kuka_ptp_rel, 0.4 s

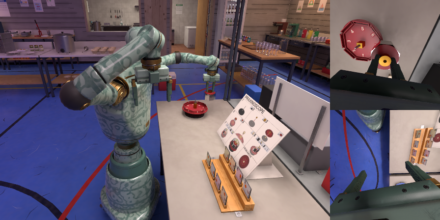R joints 168 73 -117 114 -127 161 -149, 323 -374 420, 1 0 -100, 85 53 1, 110. L joints 107 69 -96 95 128 -110 -13, 488 427 187, 1 0 -100, 96 28 1, 31. Torso joints 295. Base. Camera 550 -1024 715, -24 87 -44, 96 27 0

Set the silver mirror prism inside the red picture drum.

R: PTP_REL {A1 -0.08, A2 -0.08, A3 0.06, A4 -0.05, A5 0.07, A6 -0.07, A7 0.07}
L: PTP_REL {A1 5.24, A2 9.70, A3 1.09, A4 20.13, A5 6.97, A6 -7.48, A7 11.62}
L: GRIP(0.2)
